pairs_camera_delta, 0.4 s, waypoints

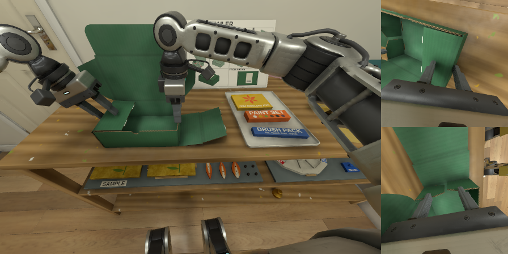R -40 -51 411, -1 69 73, 3 73 -69, 64. L -265 -43 405, 37 55 75, -93 27 26, 43. Base. Head -8 46. Camera 1143, 0 -70 -72

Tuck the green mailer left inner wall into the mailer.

R: position x=+0 y=+12 z=+11 rotation rx=-0.8 ry=+0.2 rz=-0.4 grip=+3 | L: position x=+6 y=+15 z=+26 rotation rx=+10.5 ry=-15.1 rz=+11.0 grip=-4 | base forward=+0 left=+0 turn_left=+0.0
